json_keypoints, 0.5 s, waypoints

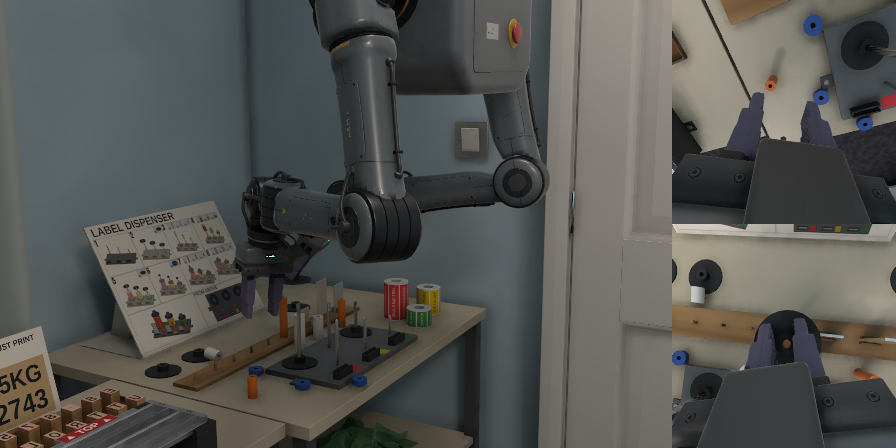R 427 -146 936, 58 15 -80, 26 -96 0, 21. L 305 132 939, 14 0 -99, -50 -86 -7, 40. Base. Camera -547 1247 1347, 52 -84 -18, -85 -52 -2
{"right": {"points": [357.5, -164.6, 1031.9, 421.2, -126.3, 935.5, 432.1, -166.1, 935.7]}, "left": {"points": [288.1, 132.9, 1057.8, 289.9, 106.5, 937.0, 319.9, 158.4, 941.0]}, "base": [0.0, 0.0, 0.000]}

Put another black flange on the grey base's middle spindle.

{"right": {"points": [258.0, -129.3, 1061.1, 324.3, -100.6, 964.8, 329.8, -120.2, 964.8]}, "left": {"points": [287.7, 132.9, 1057.9, 289.5, 106.4, 937.0, 319.8, 158.7, 941.1]}, "base": [0.1, 0.3, 0.000]}
